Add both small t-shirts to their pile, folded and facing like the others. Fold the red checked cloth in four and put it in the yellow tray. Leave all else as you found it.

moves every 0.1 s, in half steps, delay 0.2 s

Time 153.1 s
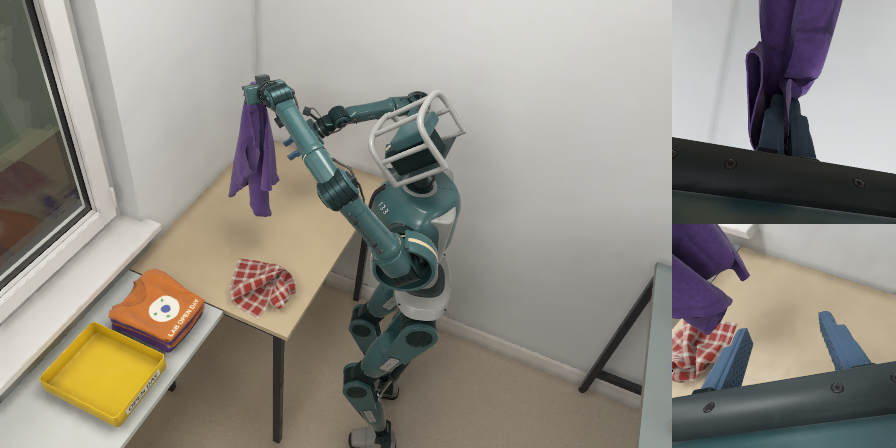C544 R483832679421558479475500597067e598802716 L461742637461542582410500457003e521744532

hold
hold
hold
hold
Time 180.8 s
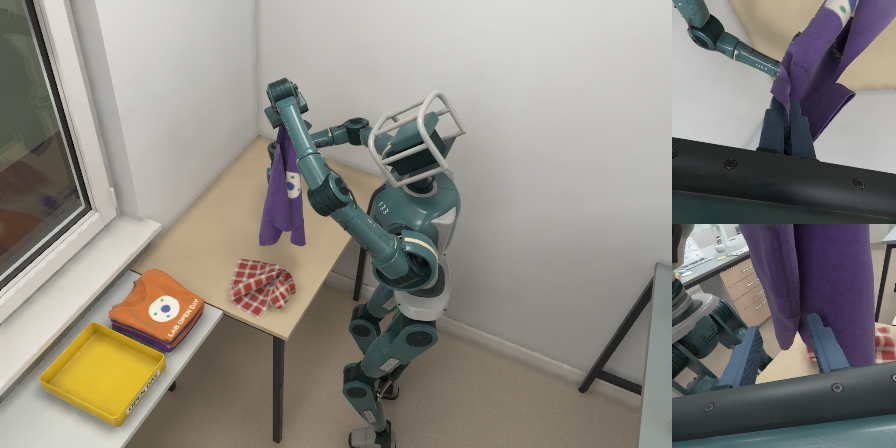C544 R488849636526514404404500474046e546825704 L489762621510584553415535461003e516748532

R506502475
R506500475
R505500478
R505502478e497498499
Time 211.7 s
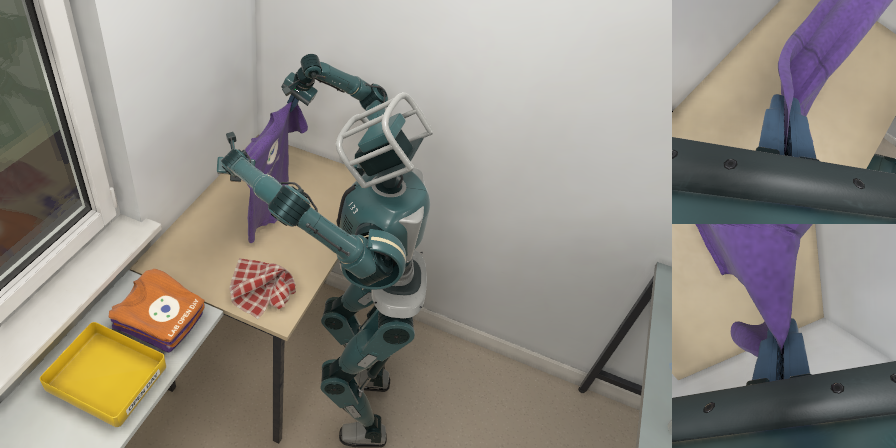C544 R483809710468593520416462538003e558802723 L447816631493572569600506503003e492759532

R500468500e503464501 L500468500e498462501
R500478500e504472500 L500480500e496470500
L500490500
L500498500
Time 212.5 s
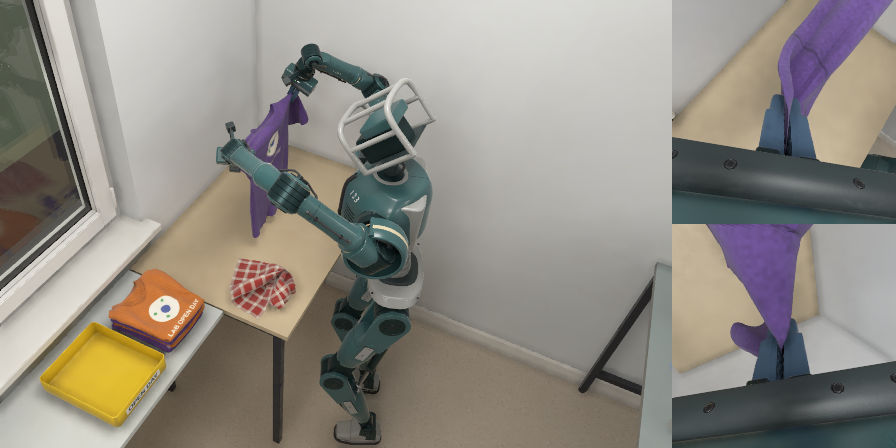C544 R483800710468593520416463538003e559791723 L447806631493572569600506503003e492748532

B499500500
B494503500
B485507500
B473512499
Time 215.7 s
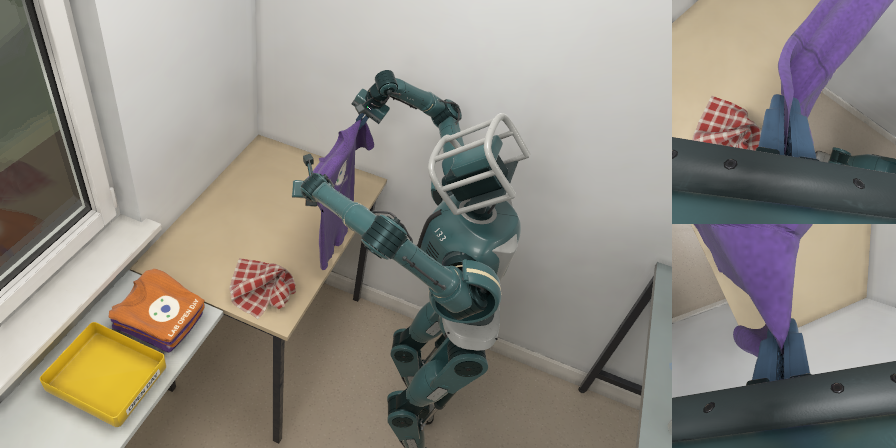C544 R542800677468593521416462539003e618791689 L505806598494572569600506502003e548748498

hold
hold
hold
hold
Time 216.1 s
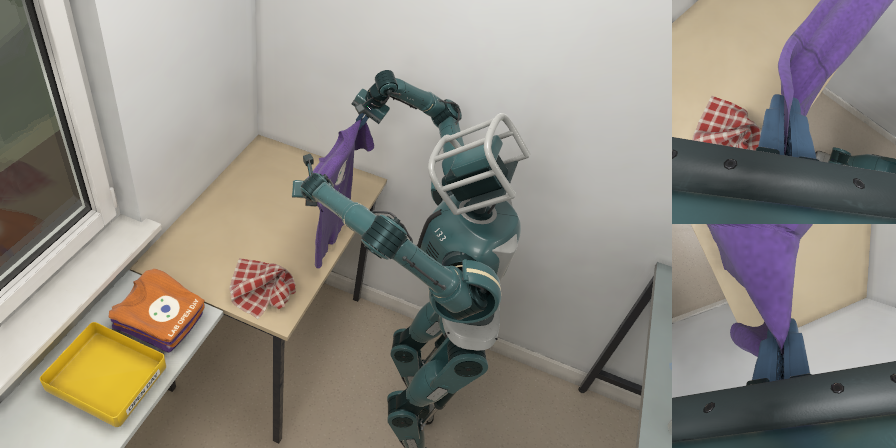C544 R542800677468593521416462539003e618791689 L505806598494572569600506502003e548748498

hold
hold
hold
hold
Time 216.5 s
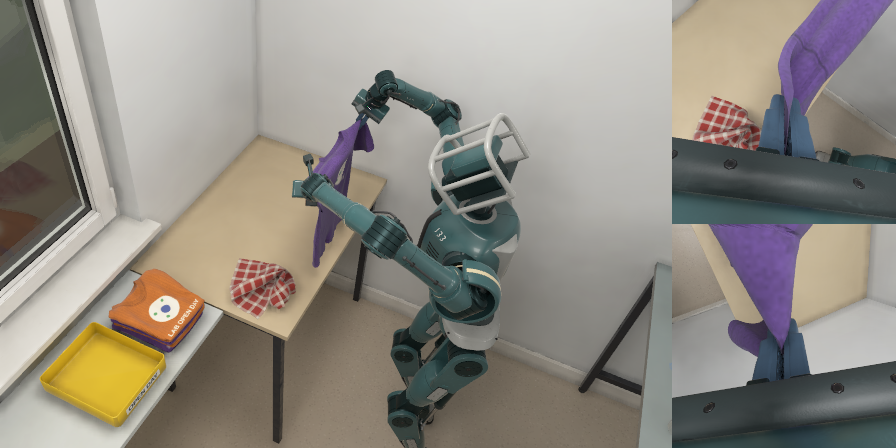C544 R542800677468593521416462539003e618791689 L505806598494572569600506502003e548748498

hold
hold
hold
hold
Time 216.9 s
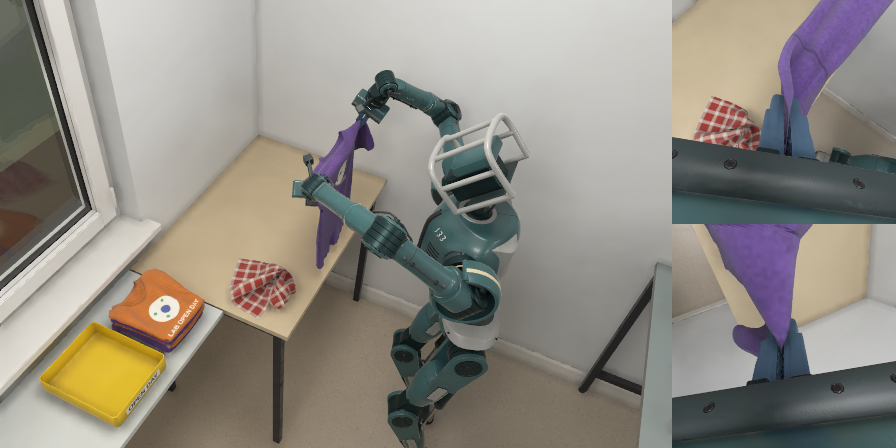C544 R542800677468593521416462539003e618791689 L505806598494572569600506502003e548748498

hold
hold
hold
hold
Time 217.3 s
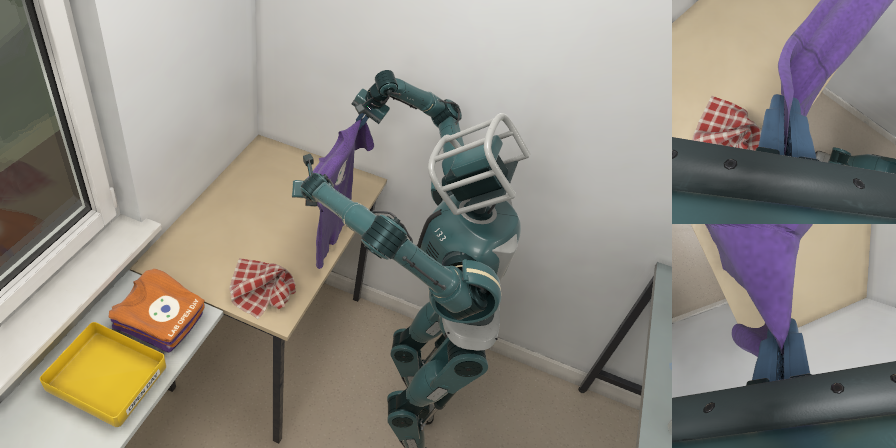C544 R542800677468593521416462539003e618791689 L505806598494572569600506502003e548748498

hold
hold
hold
hold
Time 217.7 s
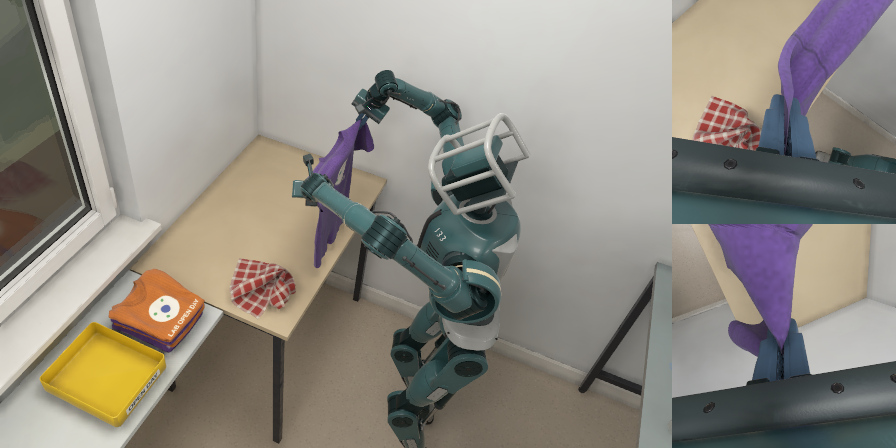C544 R542800677468593521416462539003e618791689 L505806598494572569600506502003e548748498

hold
hold
R522500499 L522500499
R543500498 L544500500
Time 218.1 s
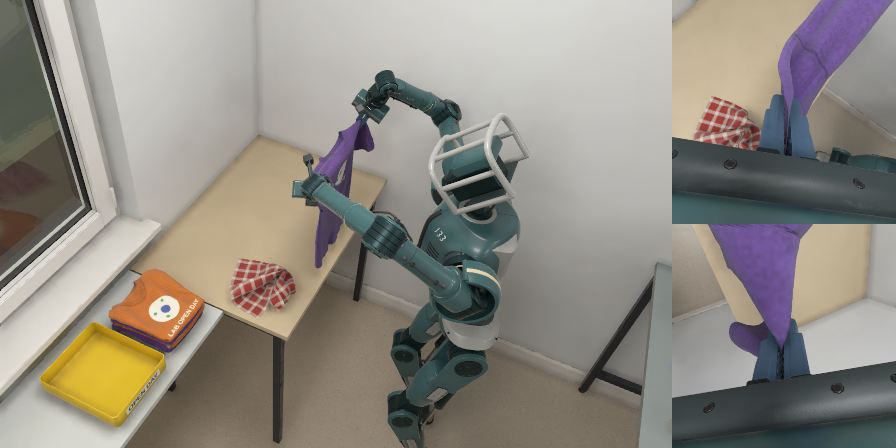C544 R542800677468593521416462539003e618791689 L505806598494572569600506502003e548748498

R552498499 L552496499
R548498500 L548498498
R535500500499498498500 L535502500
R523504498 L524502500
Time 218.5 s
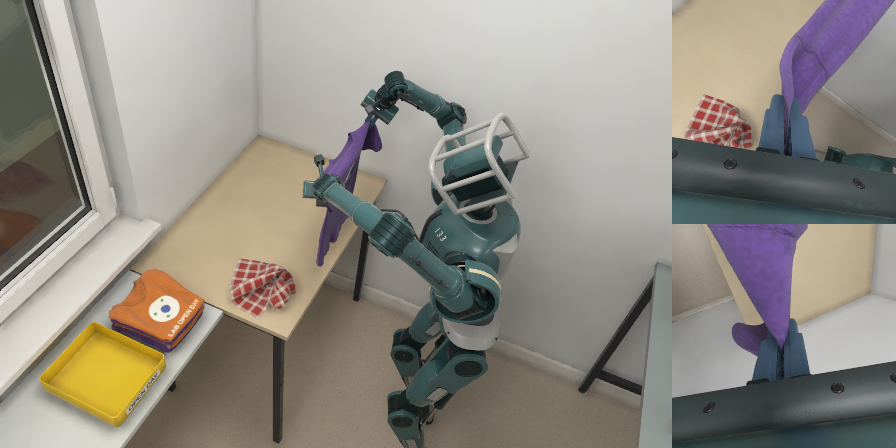C544 R549800676468592521416462539003e623794689 L512806598494572569600506502003e551745497

R517504499 L518502501
R517502499 L517502499
R520502500499500498500 L520504500
R529510500498500496500e523510496 L528512498
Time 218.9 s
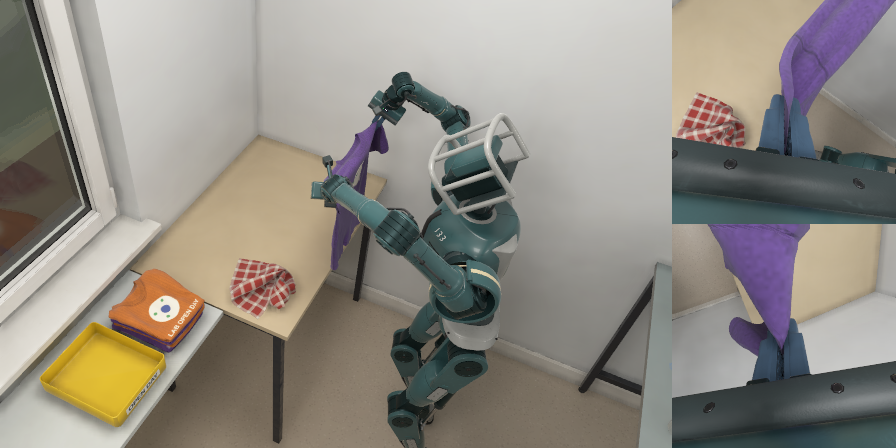C544 R556800676469593520415463538003e627797689 L519807598494572569600506502003e554742496

R537522499498500496500e545504493 L537524499e504494500
R532532499498500495500 L530532499e503498503
R524540500497500493500 L520536500e499504507
R512544501497500493500 L511540500e491510509
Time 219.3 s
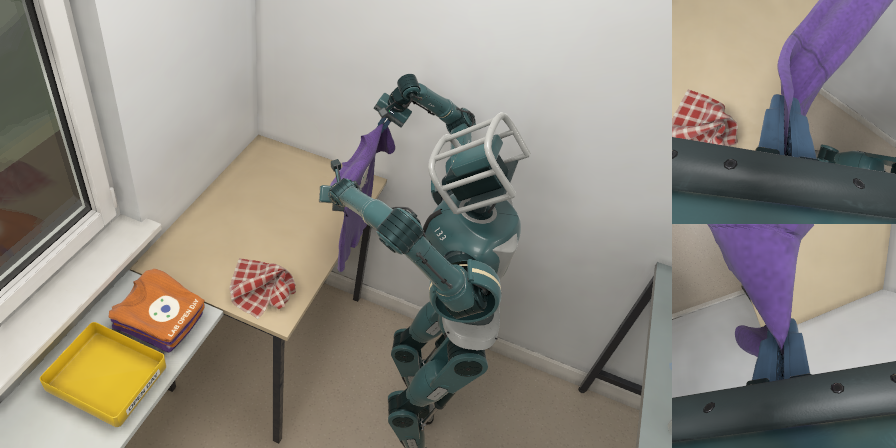C544 R561804676470594519415465539003e632799689 L525810598494572569600506502003e556740496

R504548500497500493500 L504546500
R504536498 L502534499
R502514499
hold
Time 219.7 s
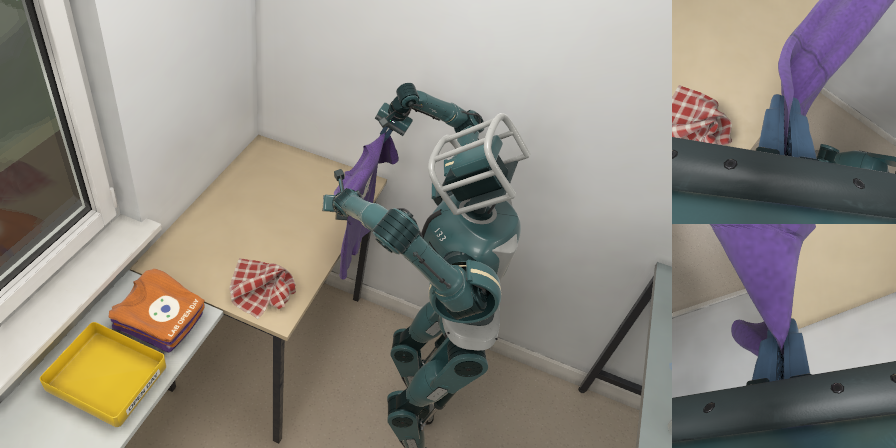C544 R564813676476595517413471540003e639800687 L527819598494572569600506502003e554742498

hold
hold
hold
R500504500 L500504500
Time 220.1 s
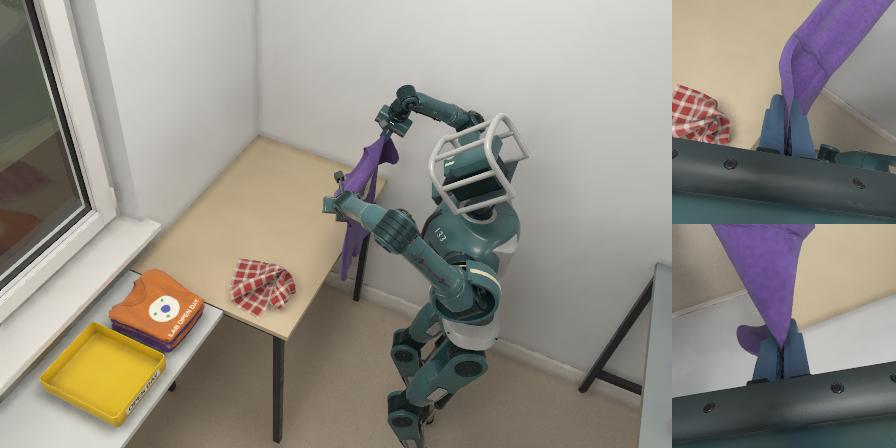C544 R564814676475595517413470540003e640800687 L527820598494572569600506502003e553743498

R500512500e500510500 L500514500e500512500
R500524500e500524500 L500526500e500526500
R500536500e500536500 L500538500e500538500
R500546500e502540499 L500546500e498542501
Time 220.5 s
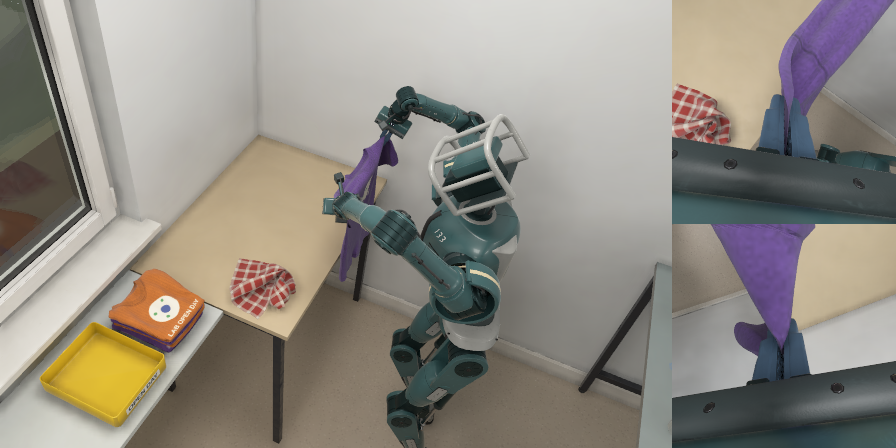C544 R564815676475595517413470540003e640800687 L527821598494572569600506502003e553744498

R500550500e504542498 L500550500e496544502
R500544500e502540499 L500544500e498542501
R502542499e502540499 L500542500e500542500
R502542499e500542500 L500542500e500542500
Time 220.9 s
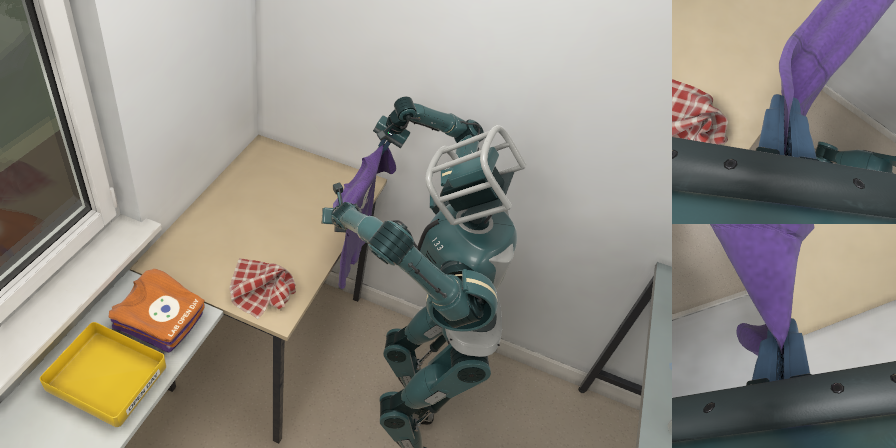C544 R564826676475595517413471540003e641809687 L527832598494572569600506502003e553753498

R500542500e500542500 L500542500e500542500
R500538500e498540501 L500538500e502540499
R500542500e500542500 L500542500e502540499
R500542500e500542500 L500542500e500540500
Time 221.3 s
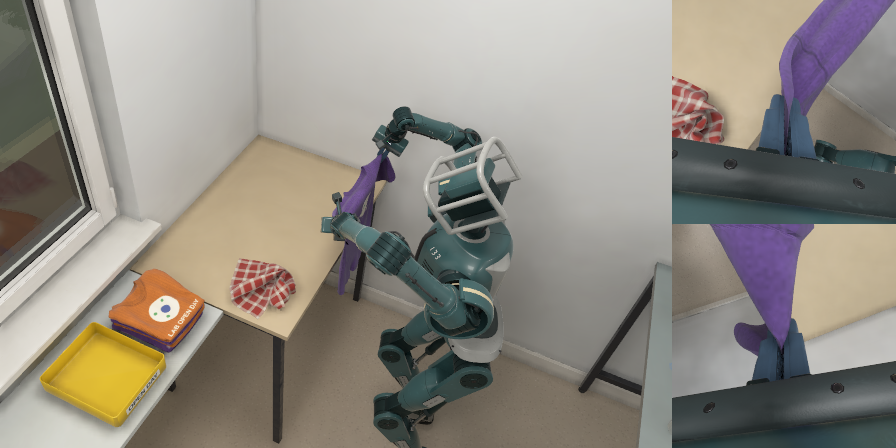C544 R564835676475595517413470540003e641818686 L527841598494572569600506502003e552762498

R500538500e498540501 L500538500e502538499
R500538500e498538501 L500538500e502538499
R500540500e498540501 L499538498e502540499
R500542500e500542500 L499542498e500542500
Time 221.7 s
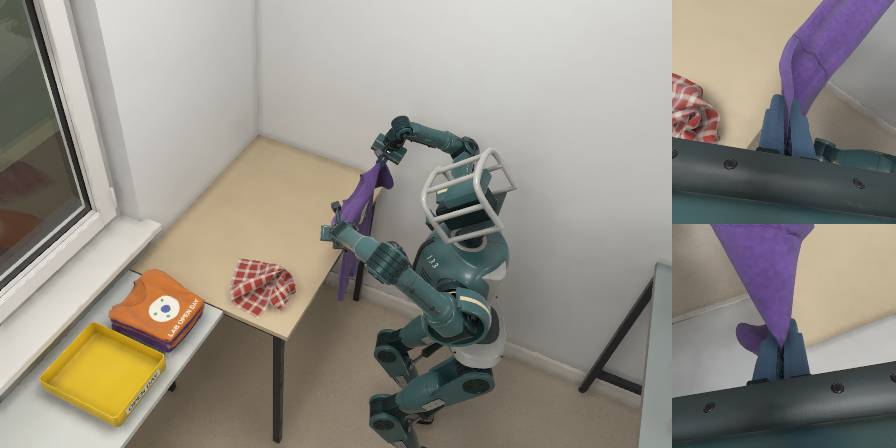C544 R564844676475595517413470540003e641827687 L527850598494572569600506502003e553771498

R500540500e500542500 L500542500e500542500
R500536500e496540502 L500536500e502540499
R500524500e490536502 L500524500e505532498
R500510500e492520501 L500510500e505516498
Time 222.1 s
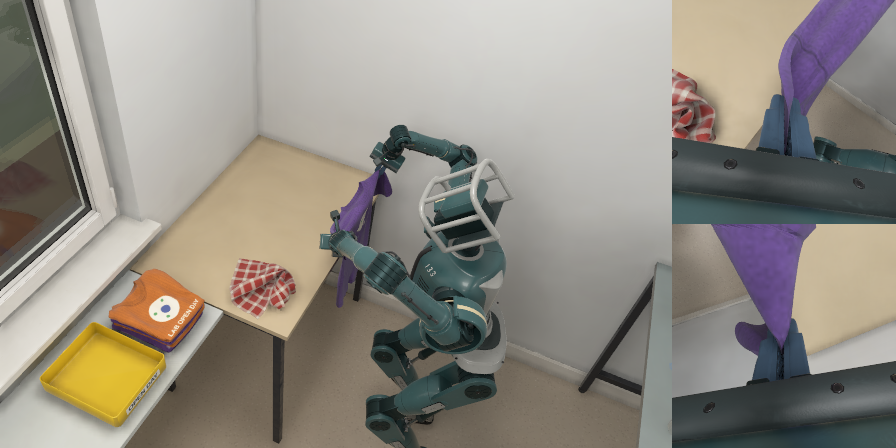C544 R564853676475595517413470540003e641836687 L527859598494572569600506502003e553780498

Le502504499
hold
hold
hold
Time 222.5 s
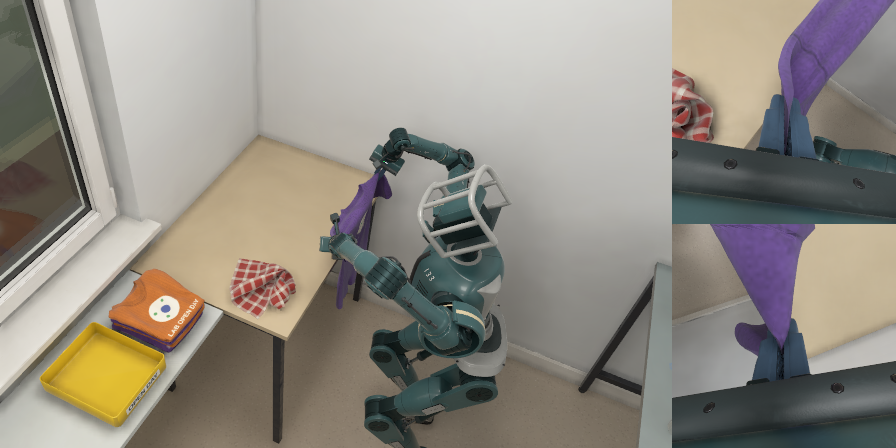C544 R564855676475595517413470540003e640841687 L527861598494572569600506502003e554784498

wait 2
B505498500
B514495500
B527491500
B538487500
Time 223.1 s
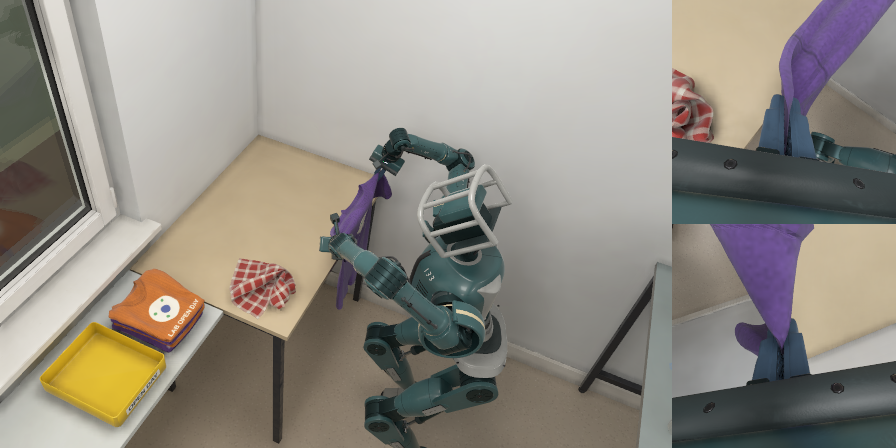C544 R564855676475595517413470540003e639841687 L527861598494572569600506502003e553784498

B548484500
B555482500
B559480500
B560480500
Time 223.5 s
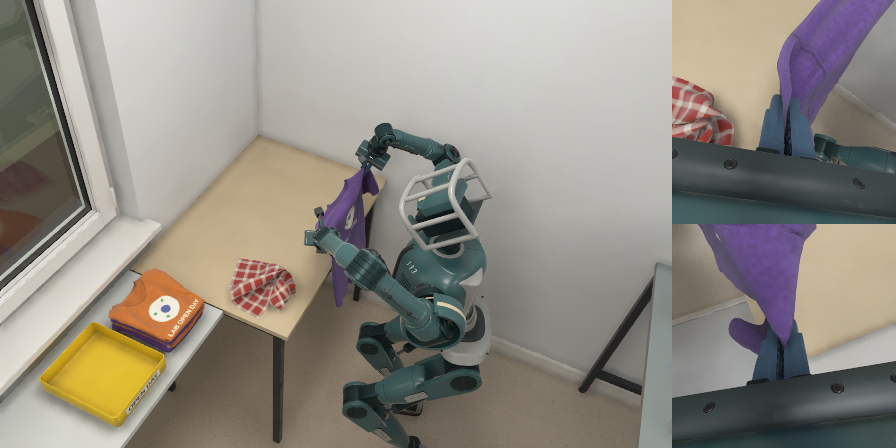C544 R552855682475595517413470540003e625841694 L515861603494572569600506502003e539784505

B558481500
B553482500
B546484500
B536488500
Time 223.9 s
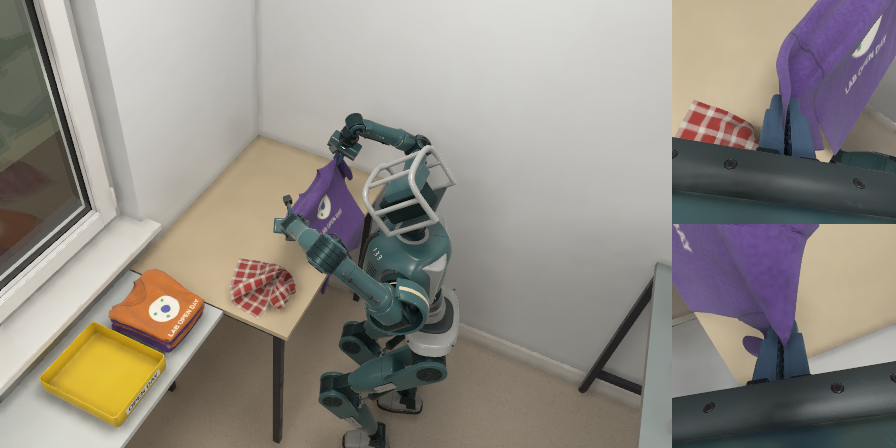C544 R524855695475595517413471540003e600841706 L488861617494572569600506502003e514784517

B525492500
R504498498 B512496500
hold
hold
